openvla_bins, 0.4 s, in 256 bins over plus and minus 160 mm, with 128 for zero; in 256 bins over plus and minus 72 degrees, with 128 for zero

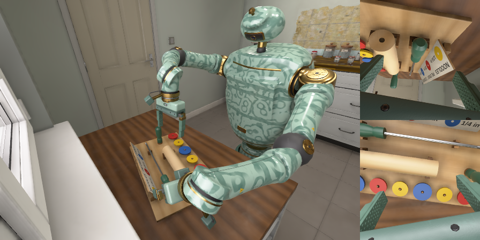R -38 34 679, -2 91 42, -73 -30 62, 110. L -17 202 521, -34 32 88, -90 16 -40, 110. Base. Camera 520, -5 -88 -48

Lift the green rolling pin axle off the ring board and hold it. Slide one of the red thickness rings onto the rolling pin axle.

183 165 106 122 74 99 255 128 128 128 128 128 128 255 128 128 128
